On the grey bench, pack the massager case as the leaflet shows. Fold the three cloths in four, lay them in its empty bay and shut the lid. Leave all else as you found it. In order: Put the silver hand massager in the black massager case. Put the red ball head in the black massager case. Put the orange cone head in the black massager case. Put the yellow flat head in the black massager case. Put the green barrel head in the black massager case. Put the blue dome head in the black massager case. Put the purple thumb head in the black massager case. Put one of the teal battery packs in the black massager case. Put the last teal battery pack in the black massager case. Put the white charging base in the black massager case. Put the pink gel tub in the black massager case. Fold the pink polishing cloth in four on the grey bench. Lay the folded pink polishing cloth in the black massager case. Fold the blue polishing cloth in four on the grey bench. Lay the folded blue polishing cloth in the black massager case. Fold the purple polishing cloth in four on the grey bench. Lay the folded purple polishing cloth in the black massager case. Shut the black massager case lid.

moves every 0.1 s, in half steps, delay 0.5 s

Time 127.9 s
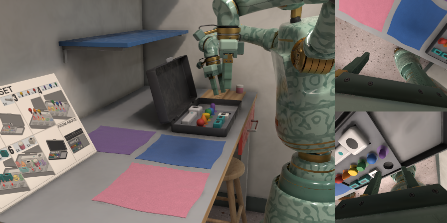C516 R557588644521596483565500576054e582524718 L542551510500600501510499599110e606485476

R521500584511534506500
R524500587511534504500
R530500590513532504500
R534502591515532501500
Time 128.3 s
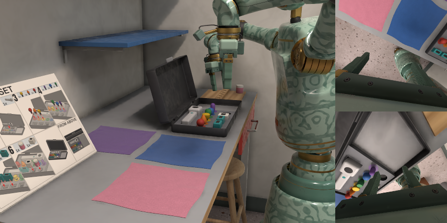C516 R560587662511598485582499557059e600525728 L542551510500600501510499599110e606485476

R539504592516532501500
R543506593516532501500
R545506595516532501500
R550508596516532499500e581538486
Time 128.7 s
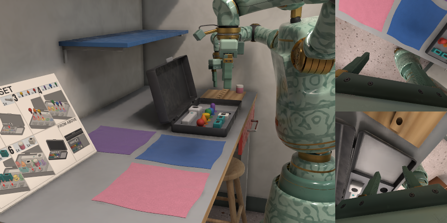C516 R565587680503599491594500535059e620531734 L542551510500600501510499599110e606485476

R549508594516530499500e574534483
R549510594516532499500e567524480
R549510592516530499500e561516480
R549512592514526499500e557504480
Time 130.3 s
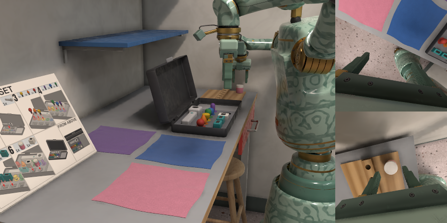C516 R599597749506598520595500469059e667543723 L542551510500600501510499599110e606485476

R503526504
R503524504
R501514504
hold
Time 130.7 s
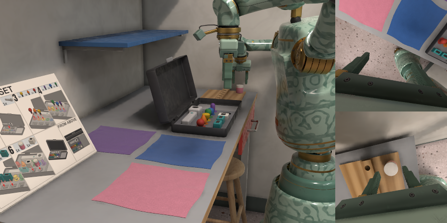C516 R599600750506598520595500469059e666544724 L542551510500600501510499599110e606485476

hold
R502498500500500500496
hold
R500500500500500500496
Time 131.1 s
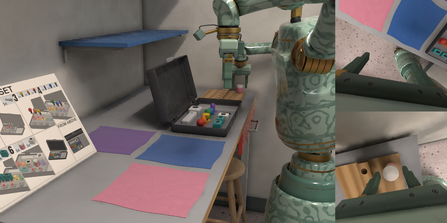C516 R599605751506598520595500469059e666545723 L542551510500600501510499599110e606485476

hold
R500500500500500500496
hold
R502498498500500500496
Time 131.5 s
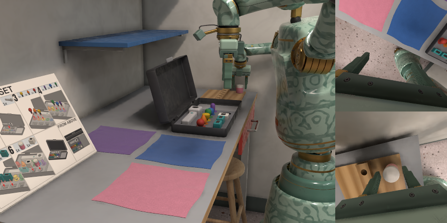C516 R599605751506598520595500469055e666545723 L542551510500600501510499599110e606485476

hold
R500500500500500500496
hold
R500500500500500500496
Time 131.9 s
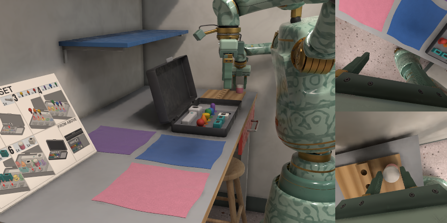C516 R599606751506598520595500469047e666545724 L542551510500600501510499599110e606485476

hold
R500500500500500500496
hold
hold
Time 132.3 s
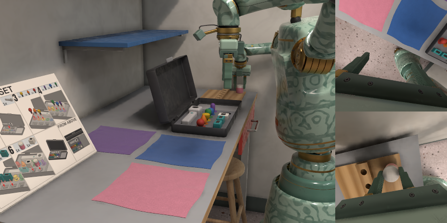C516 R599606751506598520595500469039e666545724 L542551510500600501510499599110e606485476

R496464493e498498500
R488432480e495492503
R469432455
R449450431
R445468417
R446482415
R450490414e436496525
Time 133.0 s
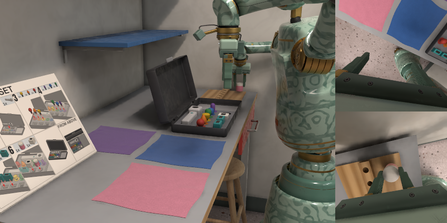C516 R598598749506598520595500469039e666544724 L542551510500600501510499599110e606485476

R453494416
R453496416
R452498412
R454498411
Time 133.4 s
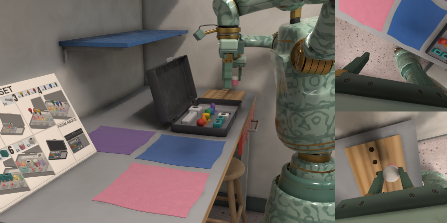C516 R587591732506598520595500469039e655540729 L542551510500600501510499599110e606485476

R457498409
R459498408e398472500
R464498409
R466498409
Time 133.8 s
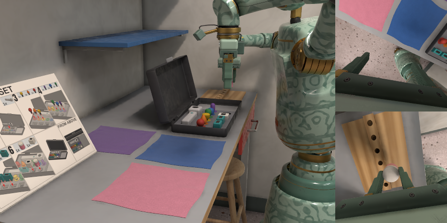C516 R576590714507598520595500469039e638537733 L542551510500600501510499599110e606485476

R471500406
R477500403
R484502401
R490502400
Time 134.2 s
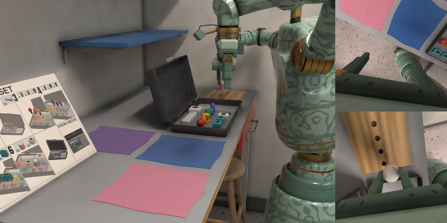C516 R567589694507598521595500469039e616532733 L542551510500600501510499599110e606485476

R494504399
R497506401
R499508402
R501512404
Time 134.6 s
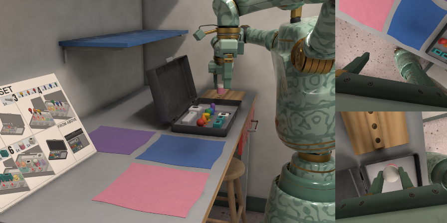C516 R562590673507598521595500469039e593530725 L542551510500600501510499599110e606485476

R502518406
R506532409
R508542417
R506530448
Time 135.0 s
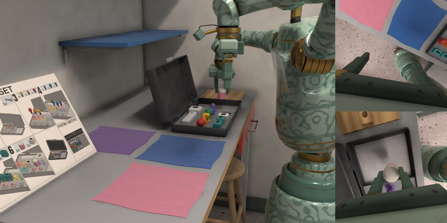C516 R561591652507598520595500469039e573531711 L542551510500600501510499599110e606485476

hold
R502500498
hold
hold
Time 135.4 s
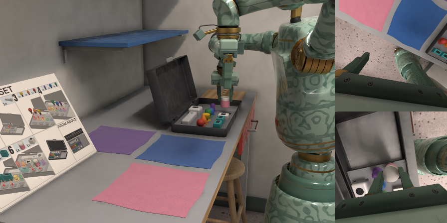C516 R562598632507598520595500469039e559538693 L542551510500600501510499599110e606485476

R500502500
R500504502
R500508502
R500510500
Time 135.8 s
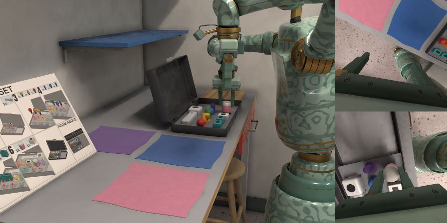C516 R563599630507598520595500469039e559539691 L542551510500600501510499599110e606485476

R500510500
R500512500
R502514500
R502514500
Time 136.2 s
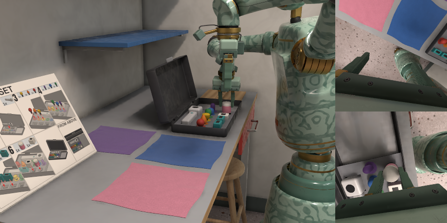C516 R563600630507598520595500469039e559540691 L542551510500600501510499599110e606485476

R500514500
R500514500
hold
hold
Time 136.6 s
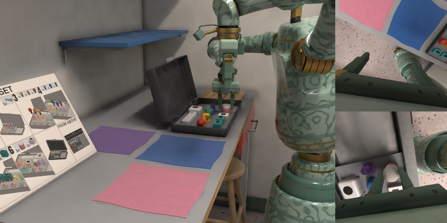C516 R563603630507598520595500469039e559542691 L542551510500600501510499599110e606485476

hold
hold
R500500500500500500510
R500500500500500500507
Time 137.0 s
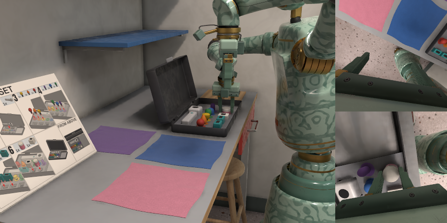C516 R563606630507598520595500469039e559543691 L542551510500600501510499599110e606485476

hold
R502498500
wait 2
R500496502
R500480502
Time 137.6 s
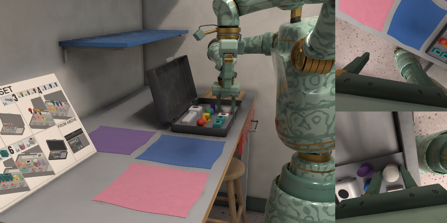C516 R562606630507598520595500469046e559543691 L542551510500600501510499599110e606485476

R500460500
R495446497495498503500
R491440494489492504500
R486436491482484504500
R482438489480482504500
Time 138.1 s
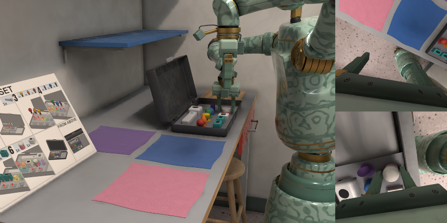C516 R563604630507598520595500469046e559542691 L542551510500600501510499599110e606485476

R489460494489488504500
hold
hold
R500500500
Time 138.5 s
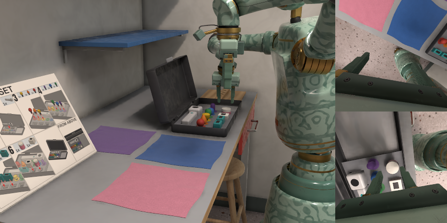C516 R560591629503599512597500475046e560535695 L542551510500600501510499599110e606485476

hold
B500503500
B501508499
B502514497
B502519496
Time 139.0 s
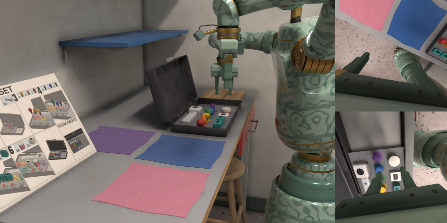C516 R559586628501600507598501480046e561533697 L542551510500600501510499599110e606485476

B502524495
B503530494
B504535493
B504539493
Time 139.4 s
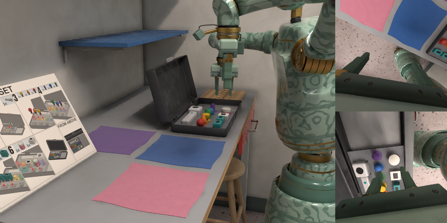C516 R558586625501600507598501480046e561533694 L541551508500600501511499599110e604485473

B504544492
B505548491
B506552490
B506555489
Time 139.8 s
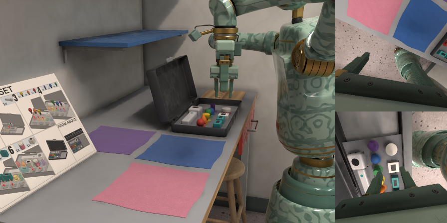C516 R556586614501600507598501478046e560533683 L537551497500600501513499599110e600485461

B506557489
B506560489
B507562488
B507563488
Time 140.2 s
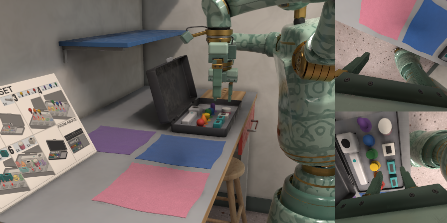C516 R552586596501600507597501476046e558533665 L530551479500600501515499599110e592485442

B507563488
B507563488
B507563488
B507563488
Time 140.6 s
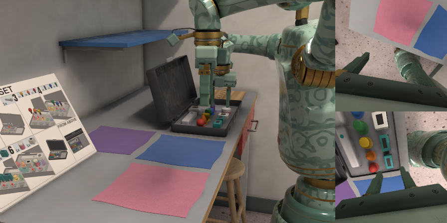C516 R547586574501600507596501472046e555533642 L520551458500600501519499598110e581485418

B507562488
B506560488
B506557489
B506555489
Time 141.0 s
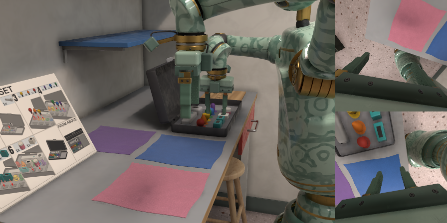C516 R540586550502600507595501469046e551533618 L509551436500600501522499597110e568485394

B506552490
B505548491
B504544492
B504540492
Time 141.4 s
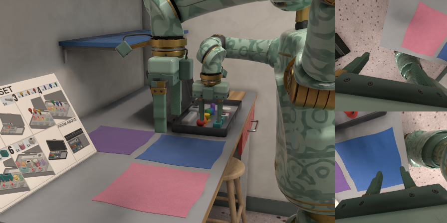C516 R533586528502600507594501465046e546533595 L498551414500600501526499597110e555485371

B504535493
B503531494
B503525495
B502520496
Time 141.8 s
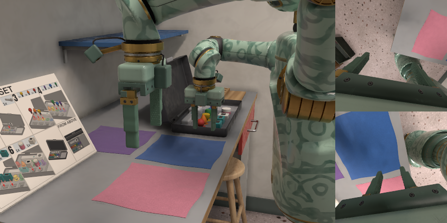C516 R526586510502600507593501463046e541533577 L488551397500600501529499596110e544485352

B501514498
B501508499
hold
R500500502
